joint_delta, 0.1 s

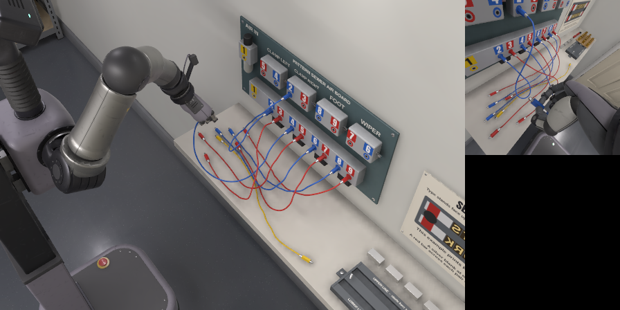R joints 153 13 28 124 107 47 -15, 454 -86 219, 31 36 -88, 17 -93 -32, 1, tips 15 29 90, 17 47 92, 6 38 53, -9 36 47. Torso joints 775. Base. Camera -62 -953 1269, 36 52 -77, 80 -60 -4

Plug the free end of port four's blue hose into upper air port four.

R499527507435586577460499t502511494i500489493m500500500r500500500
